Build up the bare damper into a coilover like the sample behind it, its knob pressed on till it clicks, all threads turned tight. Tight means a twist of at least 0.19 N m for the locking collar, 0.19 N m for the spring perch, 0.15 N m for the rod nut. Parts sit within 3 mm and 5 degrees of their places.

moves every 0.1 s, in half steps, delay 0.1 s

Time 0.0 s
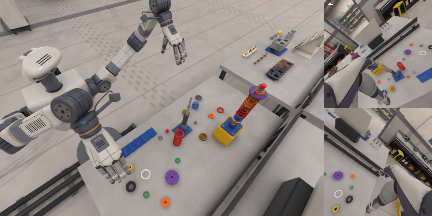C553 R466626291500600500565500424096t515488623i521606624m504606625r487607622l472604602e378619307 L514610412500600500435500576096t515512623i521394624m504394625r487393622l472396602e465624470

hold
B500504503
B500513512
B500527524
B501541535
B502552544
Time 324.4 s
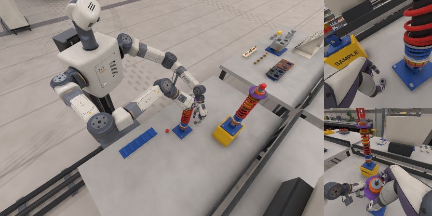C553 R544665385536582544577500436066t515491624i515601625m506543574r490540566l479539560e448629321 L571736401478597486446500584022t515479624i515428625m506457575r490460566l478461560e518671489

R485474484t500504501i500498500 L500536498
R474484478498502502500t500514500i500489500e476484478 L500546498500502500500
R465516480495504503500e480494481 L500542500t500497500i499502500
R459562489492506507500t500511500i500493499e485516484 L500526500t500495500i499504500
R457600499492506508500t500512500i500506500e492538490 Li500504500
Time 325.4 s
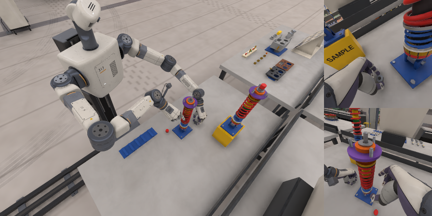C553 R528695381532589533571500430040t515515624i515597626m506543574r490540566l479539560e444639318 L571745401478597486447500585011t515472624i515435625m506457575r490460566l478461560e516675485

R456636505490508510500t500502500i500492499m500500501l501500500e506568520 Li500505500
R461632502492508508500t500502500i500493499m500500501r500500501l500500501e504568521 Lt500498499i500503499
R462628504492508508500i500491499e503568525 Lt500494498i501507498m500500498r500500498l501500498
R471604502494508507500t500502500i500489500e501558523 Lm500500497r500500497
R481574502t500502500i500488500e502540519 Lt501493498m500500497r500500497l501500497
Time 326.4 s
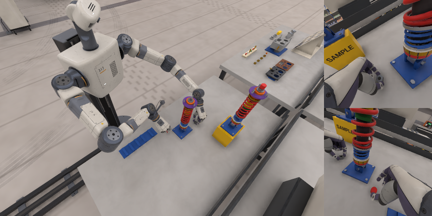C553 R516735382527594522565499424023t515521624i515573625m506543574r490540566l479539560e445661325 L571745401478597486447500585009t515471624i515437625m506456569r490460561l479461555e516675485

Rt500500501i500499500 L500492500
Rt500505499i500494499m500500499r500500499l501500499 L500474502500498500500
Rt500499500i500500501m500500501r500500501l501500500 L500450502
R500500500t500499500i500501501r500500501 L495430503500494500500
Ri500502500l500500501 L489418504500490500500
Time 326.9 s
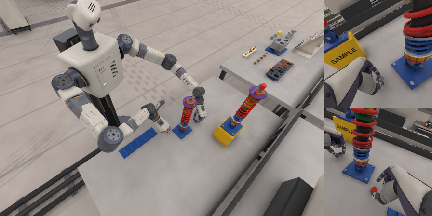C553 R516735382526594522565500424020t515522624i515572626m506543574r490540566l479539559e445661325 L571737401479597486445500584009t515471624i515437625m506456567r490459560l479460554e518671490

L484416507500484500500t501496499i501504499
L479412510500476500500t501495499i501505499e508450555
L468398515500466502500t501494499i501506499m500500499r500499499l500500499
L459382520500454502500t501493498i501507498m500499498r500499498
L451374520500446502500t501492498i501508497m500499498l500499498
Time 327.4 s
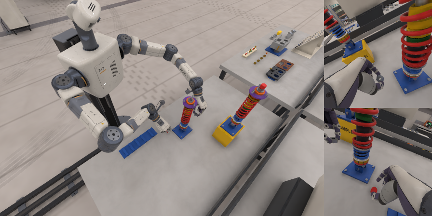C553 R516735382526594522565500424021t515522624i515572625m506543574r490540566l479539560e445661325 L565713404482597481428500569009t515470624i516437625m506456566r490458559l479460554e519659504

L449370516500444500500t501491498i501509497m500499497r499499498
L448368511500442500500r499499498l500499498
L449366507500442502500
L449368501500442502500m500500499e520452476
L451366491502444502500
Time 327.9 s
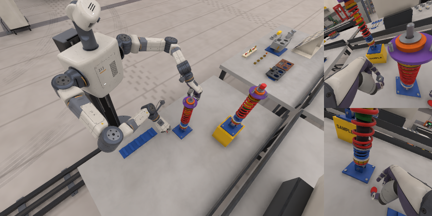C553 R516735382526594522565500424021t515522624i515572625m506543574r490540566l479539560e445661325 L554685407492597475405501532009t515470624i515438625m506455564r490457557l478458551e519652509

L451368479502444502500
L455374461502448502500
Re498500500 L462386440502452502500e527432377
Re498500500 L473406428502462502500e518414381
L484440433502478502500e506420409
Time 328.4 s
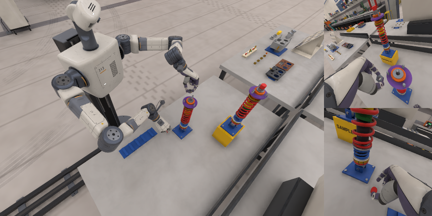C553 R516735382526594522565500424021t515522624i515572625m506543574r490540566l479539560e445661325 L545655399503596474401500489009t515470624i515438625m506455563r490457557l478458551e526638491

L492468451502490500500e499442447
L499488477
Lt501494499i501505499r500500499
Lt500497499i500503499m500500501r500500501
Lm500501503r500501502l501501502
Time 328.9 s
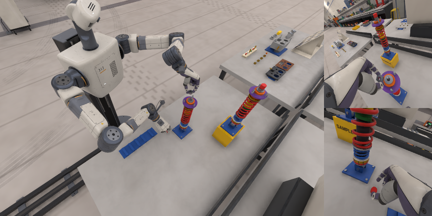C553 R516735382526594522565500424021t515522624i515572625m506543574r490540566l479539560e445661325 L543649391505597475402500482009t515470624i515437625m506455563r490457556l478458551e527626478

L498500498
L501500484m500500503r500501502l501501502e498486489
L505500468e496474479
L507506467e497480477
L503516476e499496485
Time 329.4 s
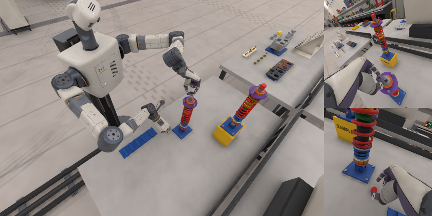C553 R516735382526594522565500424021t515522624i515572625m506543574r490540566l479539560e445661325 L544649387505597475402500482009t515471624i515437625m506456567r490459559l479460554e526624476

L502524490
L500528498
L500526502
L500522500
L500514500
